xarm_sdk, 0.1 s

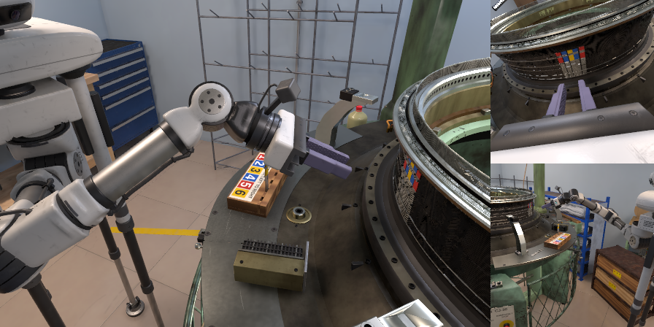R 845 273 1293, 74 53 -42, 58 -81 -1, 24. Base. Camera 1046 -135 1575, -60 59 -53, 72 70 -4
arm.set_servo_cartesian([845.2, 272.7, 1293.0, -179.0, -65.4, 34.7])
arm.set_gripper_position(189)
base.move(0.0, 0.0, 0.0)

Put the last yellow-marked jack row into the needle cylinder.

arm.set_servo_cartesian([795.6, 281.0, 1283.8, -179.0, -63.5, 30.8])
base.move(-0.1, 0.2, 0.0)
